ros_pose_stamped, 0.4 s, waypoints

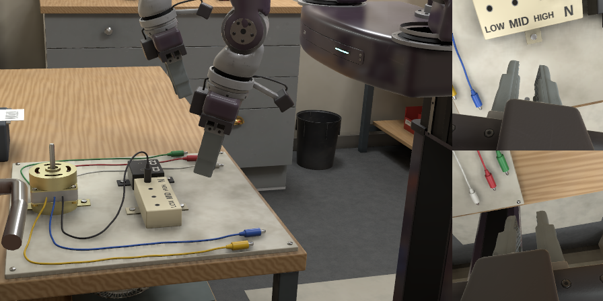R 349 -225 129, -33 0 -94, 0 -100 0, 22. L 369 62 81, 22 -9 -97, -38 -93 0, 21. Base. Camera 606 1031 459, -25 -91 -33, -97 25 4
right_pose: {position: {x: 0.3494, y: -0.2249, z: 0.1288}, orientation: {x: -0.986, y: 0.000, z: 0.168, w: 0.000}}
right_gripper: {position: 0.0218}
left_pose: {position: {x: 0.3687, y: 0.0621, z: 0.0814}, orientation: {x: 0.975, y: -0.191, z: 0.116, w: 0.023}}
left_gripper: {position: 0.0211}
base: {forward: 0.0000, left: 0.0000, turn_left: 0.000}

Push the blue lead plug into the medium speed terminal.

right_pose: {position: {x: 0.3494, y: -0.2248, z: 0.1289}, orientation: {x: -0.986, y: 0.000, z: 0.168, w: 0.000}}
left_pose: {position: {x: 0.3382, y: 0.1282, z: 0.0751}, orientation: {x: 0.991, y: -0.090, z: -0.096, w: -0.009}}
